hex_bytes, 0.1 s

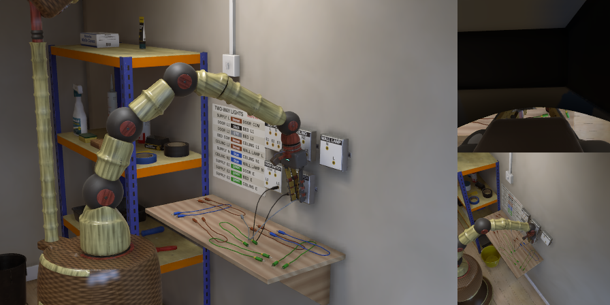R 249 678 2098, 16 98 11, 58 0 -81, 20. Base. Camera 854, 0 24 97, 100 0 0

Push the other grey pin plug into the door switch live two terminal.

7897FC7848147F97ADD83800800800
